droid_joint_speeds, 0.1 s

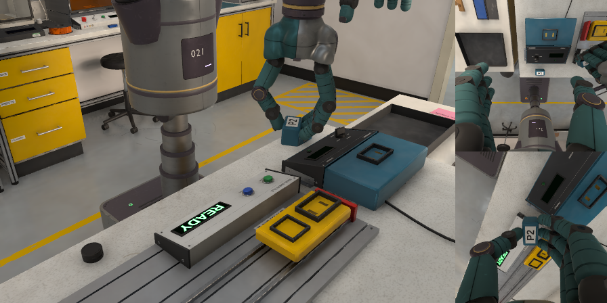R joints -3 49 -10 89 -19 43 -21, 745 -234 177, -2 1 -100, 85 52 -1, 35, tips 0 -34 231, 37 29 234, 0 29 234, -37 28 234. L joints -23 41 -12 82 -13 62 110, 751 56 396, 0 0 -100, 0 -100 0, 202, tips 0 120 232, 37 -117 234, 0 -117 234, -37 -117 234. Torso joints 266. Camera 1235 -945 558, -62 63 -47, 72 70 -1

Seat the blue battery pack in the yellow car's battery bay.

[0.12, 0.22, -0.07, -0.57, 0.23, 0.28, 0.32, 0.90, 0.000, 0.000, 0.000, 0.000, 0.000, 0.000, 0.000, 0.000, 0.000, 0.000, 0.000, 0.000, -0.01, 0.00, 0.00, 0.00, 0.00, 0.00, 0.00, 0.00, 0.000, 0.000, 0.000, 0.000, 0.000, 0.000, 0.000, 0.000, 0.000, 0.000, 0.000, 0.000, 0.000]
